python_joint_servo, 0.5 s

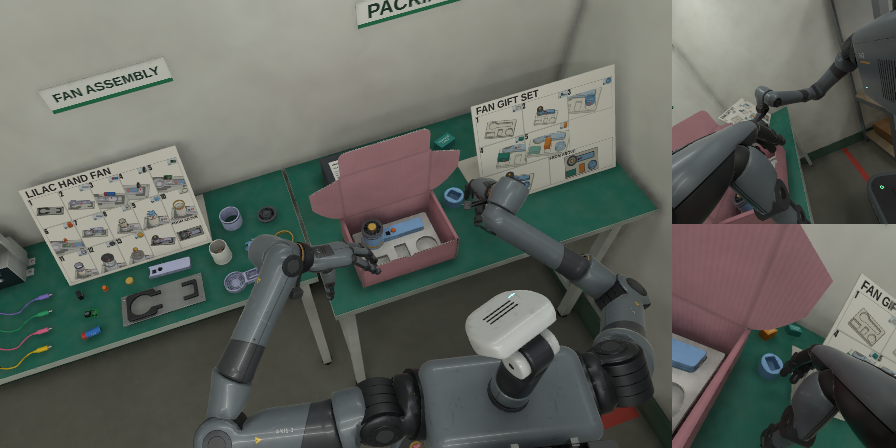R joints 44 38 -35 112 32 -90 57, 618 -101 840, 2 10 -99, 100 -2 2, 72, tips 17 2 124, 28 90 125, 6 91 125, -13 40 66. L joints -22 85 52 129 142 -76 -26, 362 245 979, -9 -28 -96, -38 90 -23, 96, tips 17 13 122, 29 -106 123, 6 -107 125, -18 -107 121. Torso joints 471. Base. Camera -209 221 2004, 58 4 -81, -8 -99 -10
right.servo_j([0.760, 0.668, -0.614, 1.952, 0.565, -1.574, 0.998])
right.gripper.move(0.072)
right.move_thumb(0.017, 0.002, 0.124)
right.move_index(0.028, 0.090, 0.125)
right.move_middle(0.006, 0.091, 0.125)
right.move_ring(-0.013, 0.040, 0.066)
left.servo_j([-0.387, 1.491, 0.900, 2.254, 2.476, -1.331, -0.461])
left.gripper.move(0.096)
left.move_thumb(0.017, 0.013, 0.122)
left.move_index(0.029, -0.106, 0.123)
left.move_middle(0.006, -0.107, 0.125)
left.move_ring(-0.018, -0.107, 0.121)
torso.move(0.471)
base.move(0.000, 0.000, 0.000)

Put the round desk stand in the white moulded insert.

right.servo_j([0.829, 0.631, -0.661, 1.743, 0.608, -1.403, 0.873])
right.move_middle(0.006, 0.090, 0.125)
right.move_ring(-0.013, 0.040, 0.067)
left.servo_j([-0.387, 1.491, 0.902, 2.254, 2.477, -1.332, -0.460])
